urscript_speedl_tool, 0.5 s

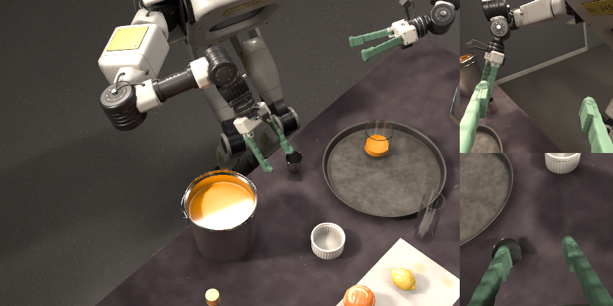R 34 1502 1179, 47 76 -45, -69 0 -73, 72. L 290 1380 1484, -96 19 -22, -12 43 89, 124. Camera 1585, -5 78 63, 100 7 0

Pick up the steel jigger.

speedl(in_tool([-0.003, -0.023, -0.012, 0.00, 0.00, 0.00]), a=5) # right
rq_move(108) # right
speedl(in_tool([0.000, 0.000, 0.000, 0.00, 0.00, 0.00]), a=5) # left
rq_move(0) # left
